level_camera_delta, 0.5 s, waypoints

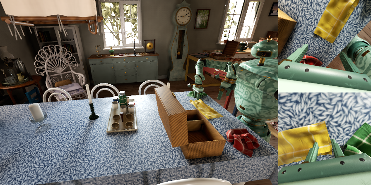R 546 638 1141, 0 100 -4, -14 4 99, 40. L 616 478 868, -5 100 8, 86 0 51, 100. Base. Camera 683, -1 44 90, 100 3 0

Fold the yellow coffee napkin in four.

R500535500499500500500 B500500500
